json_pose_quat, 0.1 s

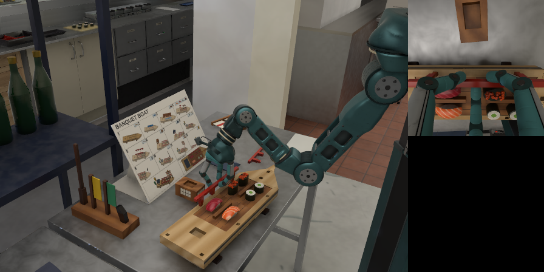R 506 -86 115, 3 -2 -100, -94 -35 -2, 28, tips 0 -29 153, 25 14 153, -9 5 152. Base. Camera 607 962 831, -4 -89 -46, -100 4 2
{"arm": {"position": [0.506, -0.086, 0.115], "rotation": [0.001, -0.822, 0.570, -0.016], "gripper": 0.028, "thumb": [0.000, -0.029, 0.153], "index": [0.025, 0.014, 0.153], "middle": [-0.009, 0.005, 0.152]}, "base": [0.000, 0.000, 0.000]}

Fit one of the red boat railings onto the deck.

{"arm": {"position": [0.506, -0.086, 0.111], "gripper": 0.013, "thumb": [0.000, -0.027, 0.153], "index": [0.024, 0.014, 0.152], "middle": [0.001, -0.001, 0.147]}, "base": [0.000, 0.000, 0.001]}
